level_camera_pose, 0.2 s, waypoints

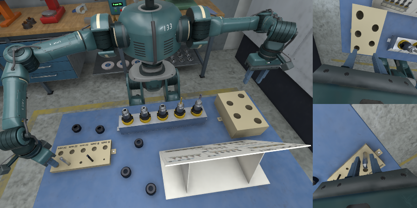R -447 625 221, 0 100 0, -92 0 38, 28. L 398 453 502, 0 100 0, -100 0 -6, 46. Base. Camera 690, -2 77 64, 100 3 0
R388656305500600500408500538028 L600613375500600500400500494046 B500500500

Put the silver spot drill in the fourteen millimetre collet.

R388656305500600500408500538000 L600613376500600500400500494046
